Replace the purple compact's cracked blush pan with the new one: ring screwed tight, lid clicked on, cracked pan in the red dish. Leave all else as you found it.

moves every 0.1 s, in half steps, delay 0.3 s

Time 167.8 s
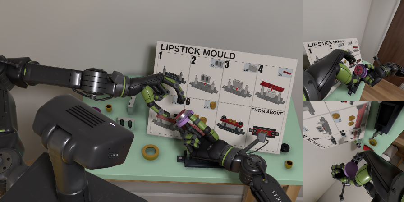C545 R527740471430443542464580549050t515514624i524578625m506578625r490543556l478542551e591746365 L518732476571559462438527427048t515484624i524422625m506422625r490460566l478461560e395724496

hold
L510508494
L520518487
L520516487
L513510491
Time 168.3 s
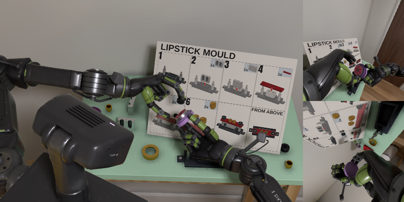C545 R527740471430443542465580549050t515514624i524578625m506578625r490543556l478542551e591746365 L518732476571559462438528427049t515486624i524422625m506421626r490460566l478461560e395725496

L508504493
L503502495
hold
hold
Lt500493500i500506500m500506500
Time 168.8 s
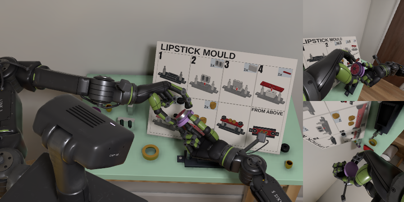C545 R527740471430443542464580549050t515514624i524578625m506578625r490543556l478542551e591746365 L522736474571559462438528427049t515486624i524422625m506421626r490460566l478461560e401727498

Li500510500
Lt500494500i500505500m500506500
L498498499t500501500i500504500m500506500
Lt500497499i500501500m500502499l500500499
Lt501492499i500503500m500502499r500500498l501500498
Lr500500497l501500497
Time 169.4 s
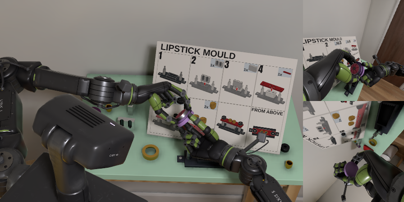C545 R527740471430443542465580549050t515514624i524578625m506578625r490543556l478542551e591746365 L522736474571559462438528427039t515481625i524428625m506426626r490460566l478461560e401727498

Lt500492499i500503499m500503499r500500497
Lt500491499i499505499m500505499r500500497l500500498
Lt500490499m500506499r500500497l500500498
Lt501489498i499505499m500506498r500500497l500500498
L496496500t501488498i499506499m500507498r500500497l501499498
L483486507r500499497l501499498
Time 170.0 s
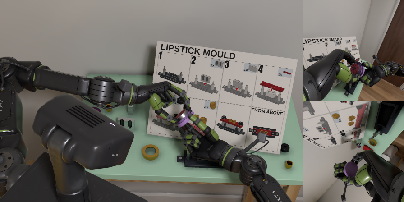C545 R527740471430443542465580549050t515514624i524578625m506578625r490543556l478542551e591746365 L522736474571559462438528427034t515478624i524430625m506429625r490460562l479461556e401727498

L465478516504502504500
L434488525519508516500r500499498l500500498
L409506530529512526500
L398528529535516533500
L399550523537520538500r499499499l500499499
